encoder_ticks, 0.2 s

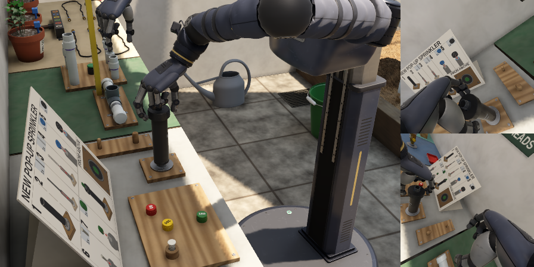R joints 116 60 -109 114 88 -55 26, 526 -207 1056, 0 0 -100, 87 50 0, 40, tips 15 9 125, 15 84 125, 7 44 74, -10 40 66, -21 39 59. L joints 108 20 -114 113 59 -70 102, 508 18 955, 0 -1 -100, -100 2 0, 60, tips 15 -9 124, 24 -84 125, 6 -84 126, -10 -40 66, -21 -40 59. Torso joints 680. Base. Camera 880 1049 1546, -36 -78 -52, -90 43 -1
3369,2735,810,3343,3047,1427,2349,40,15,9,125,15,84,125,7,44,74,-10,40,66,-21,39,59,3271,2279,747,3338,2722,1253,3209,60,15,-9,124,24,-84,125,6,-84,126,-10,-40,66,-21,-40,59,680,0,0,2048

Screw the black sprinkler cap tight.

3369,2735,810,3343,3047,1427,2349,40,15,9,125,15,85,125,7,44,74,-10,40,66,-21,39,59,3257,2184,770,3263,2817,1064,3447,61,15,-8,124,23,-84,125,6,-84,126,-10,-40,65,-21,-40,59,680,0,0,2048
